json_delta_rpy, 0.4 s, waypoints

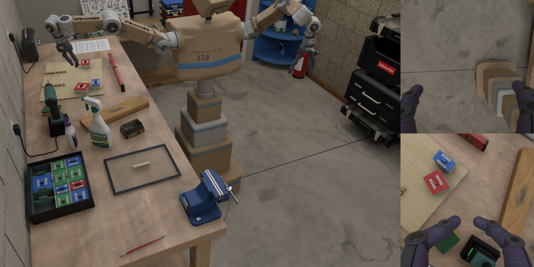R -37 -743 1143, -12 21 -97, 86 51 0, 17, tips 0 -18 146, 0 16 147. L 440 356 1147, 0 0 -100, 0 -100 0, 126, tips 0 75 146, 0 -74 147. Base. Camera 1656 -770 1965, -71 32 -63, 39 92 2

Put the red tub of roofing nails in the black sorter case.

{"right": {"position": {"x": -101.9, "y": 11.9, "z": -120.2}, "rotation": {"roll": 8.2, "pitch": 5.0, "yaw": 22.2}, "thumb": {"thumb_x": 0.0, "thumb_y": 0.3, "thumb_z": 0.0}, "index": {"index_x": 0.0, "index_y": 0.3, "index_z": 0.1}}, "left": {"position": {"x": 0.1, "y": -0.1, "z": 0.0}, "rotation": {"roll": 0.0, "pitch": 0.1, "yaw": 0.0}}, "base": {"forward": 0.2, "left": -0.1, "turn_left": 0.0}}
